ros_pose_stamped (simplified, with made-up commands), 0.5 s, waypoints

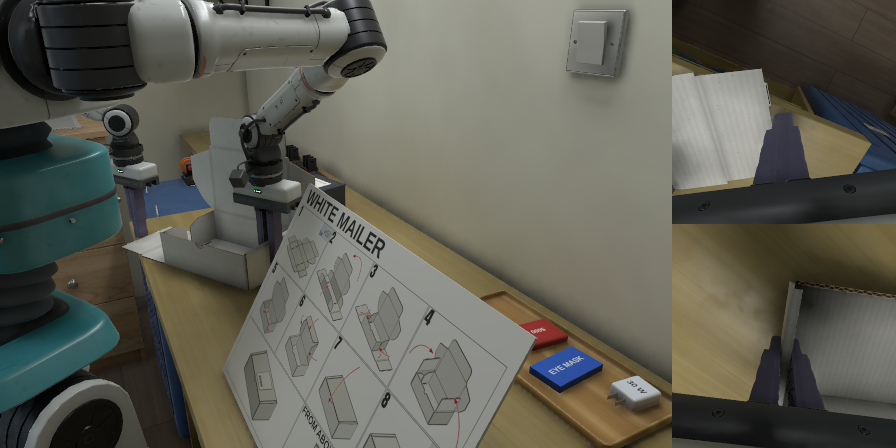R 430 -111 31, 0 0 -100, 0 100 0, 9. L 426 279 14, 0 0 -100, 0 100 0, 0. Base. Camera -289 -738 494, 77 51 -38, 54 -84 -3
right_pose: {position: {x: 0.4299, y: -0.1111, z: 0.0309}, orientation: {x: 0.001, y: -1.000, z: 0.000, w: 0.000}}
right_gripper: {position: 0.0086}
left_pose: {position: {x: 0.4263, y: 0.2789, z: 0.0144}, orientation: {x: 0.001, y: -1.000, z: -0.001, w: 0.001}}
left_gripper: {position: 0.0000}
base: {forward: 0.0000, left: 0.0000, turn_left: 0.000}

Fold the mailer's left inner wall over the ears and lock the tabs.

right_pose: {position: {x: 0.4298, y: -0.1111, z: 0.0309}, orientation: {x: 0.002, y: -1.000, z: 0.001, w: 0.001}}
right_gripper: {position: 0.0001}
left_pose: {position: {x: 0.4267, y: 0.2688, z: 0.0145}, orientation: {x: 0.001, y: -1.000, z: 0.000, w: 0.000}}
left_gripper: {position: 0.0003}
